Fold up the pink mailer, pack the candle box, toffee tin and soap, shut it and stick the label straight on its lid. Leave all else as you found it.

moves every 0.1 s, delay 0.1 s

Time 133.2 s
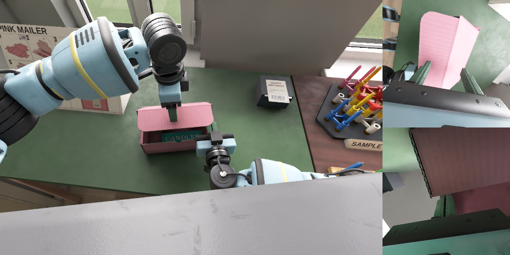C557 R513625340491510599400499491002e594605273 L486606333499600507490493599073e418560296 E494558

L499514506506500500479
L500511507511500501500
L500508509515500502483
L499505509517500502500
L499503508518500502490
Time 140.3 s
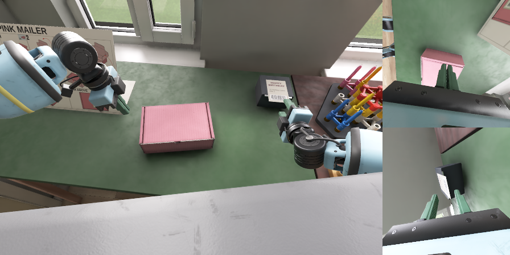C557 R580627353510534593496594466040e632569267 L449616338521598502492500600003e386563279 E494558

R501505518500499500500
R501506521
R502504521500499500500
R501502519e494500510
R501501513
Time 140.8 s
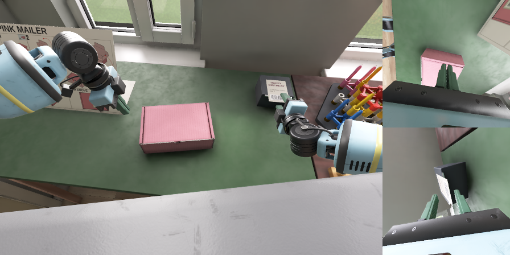C557 R580629363509534594497594466040e629571271 L449616338521598502492500600003e386563279 E494558

R501501508
R501501504
hold
hold
R500500499500500500460
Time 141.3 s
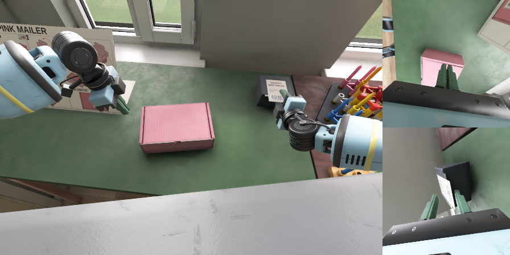C557 R581629367509534594497594466040e627570273 L449616338521598502492500600003e386563279 E494558

hold
R500500500
hold
hold
hold
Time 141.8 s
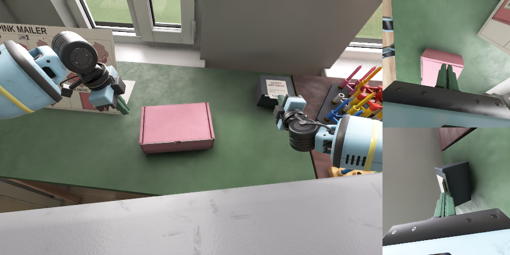C557 R581630366509534594496594466000e627570273 L449616338521598502492500600003e386563279 E494558

hold
hold
R500497502
R500493503
R500484503
R499476502
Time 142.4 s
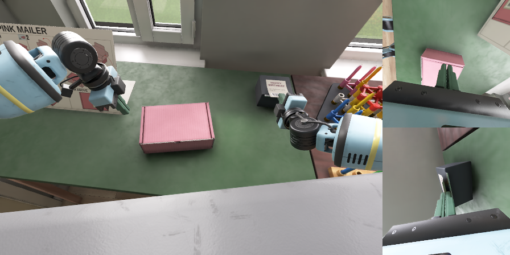C557 R581627367509534594496594466000e628570273 L449616338521598502492500600003e386563279 E494558

R495468496
R489465489500499500500
R475472484500498500500
R462484481500498500500e493501510
R450493480501497500500e484510518
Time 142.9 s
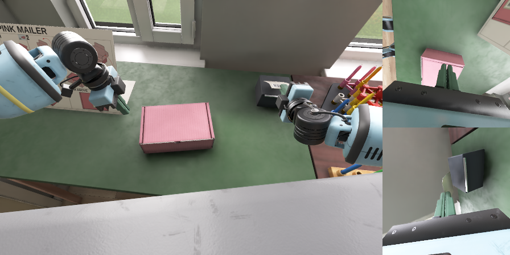C557 R573612362508534594497594466000e631564272 L449616338521598502492500600003e386563279 E494558

R445498480501497500500
R443502479501497500500
R443502479501497500500
R444502479500497500500e464523522
R444502480501497500500e461521522
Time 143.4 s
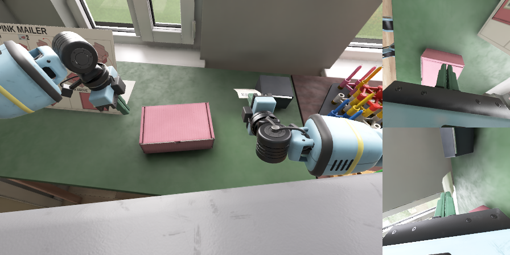C557 R543612351502533594499594467000e618574282 L449616338521598502492500600003e386563279 E494558

R443502480501496500500e457522519
R444503480501496500500e455522516
R444501480501497500500e452521514
R443501479500497500500e449520511
R446502480500497500500e450517507
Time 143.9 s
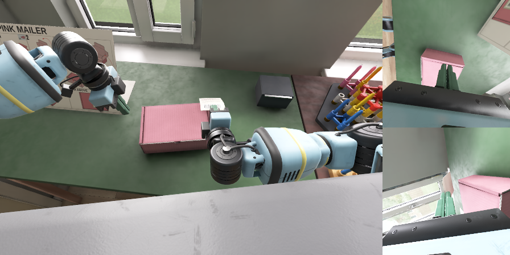C557 R512612339497532595501595468000e594586292 L449616338521598502492500600003e386563279 E494558

R450502482501497500500e454514504
R462501486501497500500e465509501
R476501491e477505500
R489501496
R497501499
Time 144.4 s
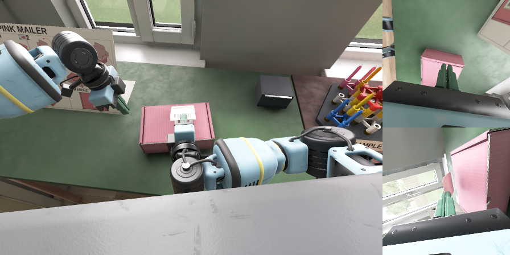C557 R492613332493531595502595469000e573593294 L449616338521598502492500600003e386563279 E494558

hold
hold
R500506501500498500500
R500513502500497500500 L502500500
R500518504 L509500502
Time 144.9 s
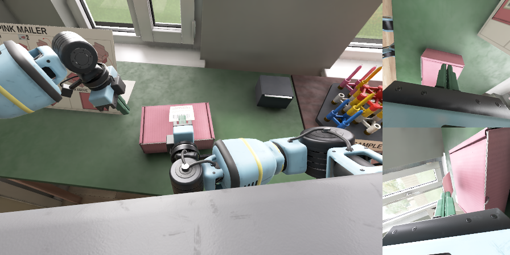C557 R491615332491531595503595469000e573593294 L449616338521598502492500600003e386563279 E494558

R500519504500499500500 L518501505500500501500
R500517502 L533502510
R501514499 L546503513501500501500e535500523
R501513497 L553504514501500501500e542499524
R500512496 L554504515501499502500
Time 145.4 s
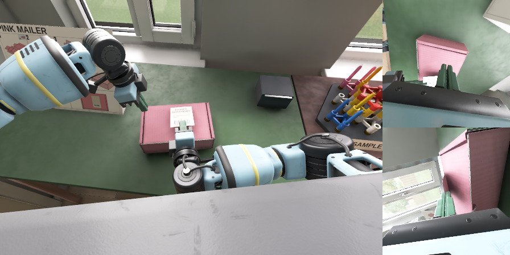C557 R491624332490531595503595469000e573595291 L465617342519598502493499600003e397563286 E494558

R500511496 L553507515
R501510496 L548511513502500501500
L534520509
R499501499 L521527505
R499500500 L509528503500499500500
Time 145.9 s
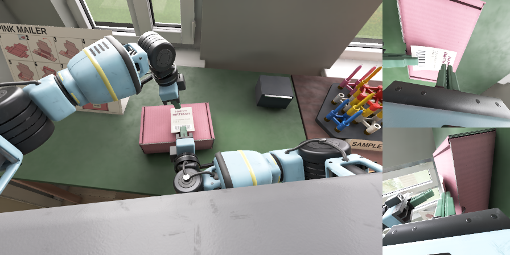C557 R491628331490531595503595470000e573598289 L489624349517598504492497600003e421565295 E494558

L503524501
L499517500
L499510500
L500509500
hold
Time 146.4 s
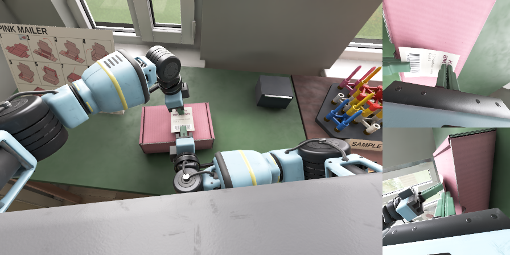C557 R491628331490531595503595470000e573598290 L491632350517598504491497600003e426570294 E494558

hold
R500499500499500500512
L499508500500500500500
R500499499
R500498498
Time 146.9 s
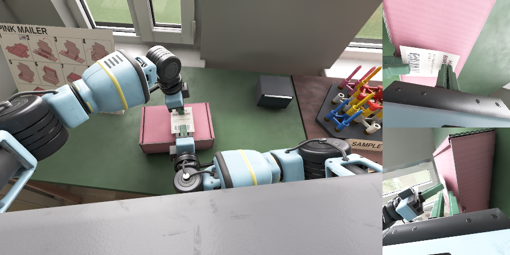C557 R491628331490531594503595469012e573598290 L491632350517598505491497600003e426570294 E494558

R502493487e500499501
R504487476
R508486484499500500500
R513488499497501499518 L500507500
R525486509496502499500 L500502499
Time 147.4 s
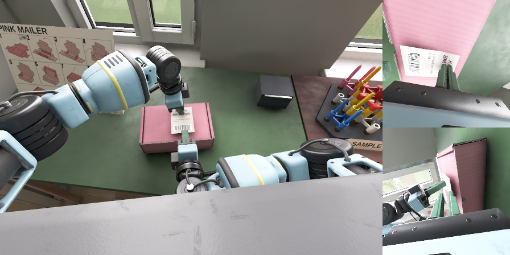C557 R494623324490532594503595468012e575598290 L491632350517598505491497600003e426570294 E494558

R536484512495502500500 L500495496500500500525e494495501
R545485514497502500500 L501489485
R548487514e549476498 L502486474
R549490514 L502494469
R545491514 L502502472
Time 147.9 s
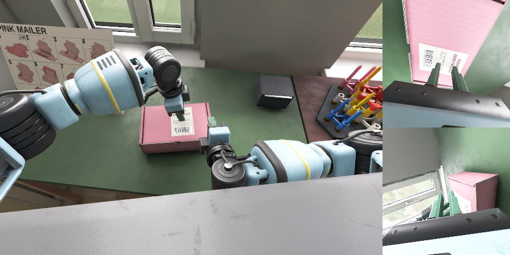C557 R515615331492537592503593463022e594589290 L491628342517598505491496600028e421569294 E494558

R535494511 L501507483
R522496507 L501507494
R510498503 L500509499
L500511499
L500510499
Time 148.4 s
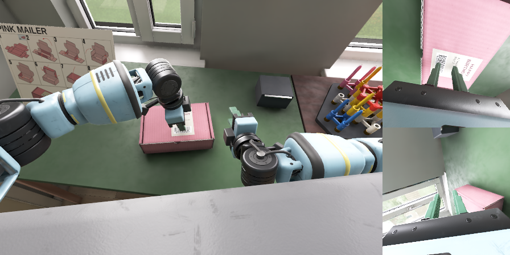C557 R529613335493537592503593463030e610581285 L492632335517598505491497600028e417571292 E494558

L500507500
L500508500
hold
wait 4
R500500502
hold
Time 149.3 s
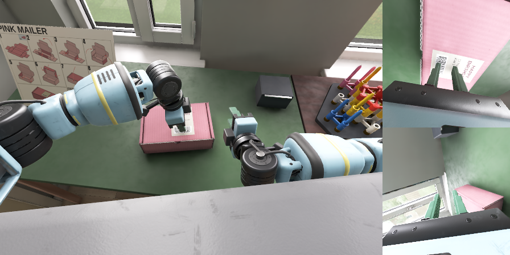C557 R529613335493537593503593463030e610581285 L492632336517598504491497600028e418572292 E494558

hold
hold
L500499499
L499489499500500500512
L494474498501499500500
L486465496501499501500
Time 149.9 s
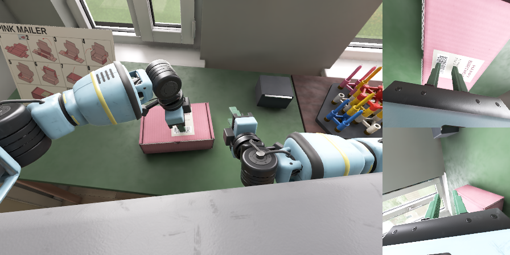C557 R529613335493537592503593463030e610581285 L492630335517598504491497600032e417571291 E494558

L472469491502497503500e472482497
L460477487502496504500e462484491
L452484484503495504500e457488485
L448487483503494505500
L446489482503494505500
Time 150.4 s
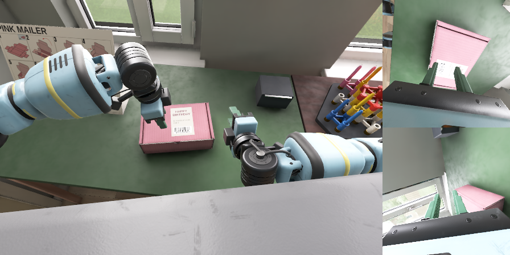C557 R529613335493537593503593463030e610581285 L475616329511599510486492599040e401563288 E494558

L447488482503495505500
L449489483503495505500
L452490484502495505500
L463492488502496504500
L476495492
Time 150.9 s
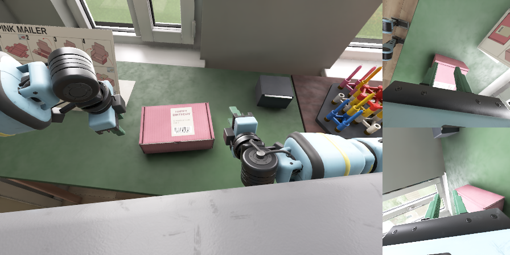C557 R529613335493537593503593463030e610581285 L447610320501599516477484596040e379558274 E494558

L489498496500499501500
hold
hold
hold
hold
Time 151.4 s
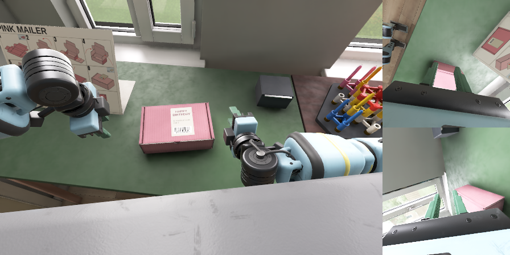C557 R529613335493537593503593463030e610581285 L441608318499598517475483595040e375557269 E494558

hold
hold
hold
hold
hold
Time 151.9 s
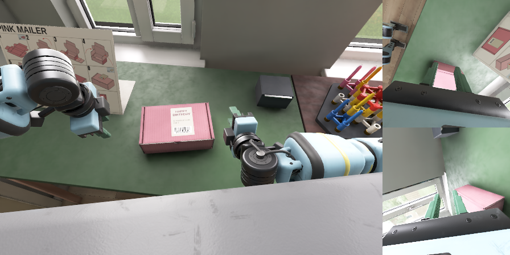C557 R529613335493537593503593463030e610581285 L441608318499598517475483595040e375557269 E494558

hold
hold
hold
hold
hold
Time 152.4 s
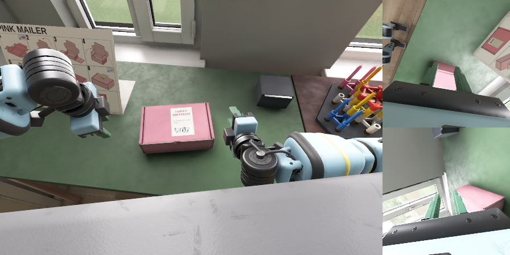C557 R529613335493537593503593463030e610581285 L441608318499598517475483595040e375557269 E494558

done
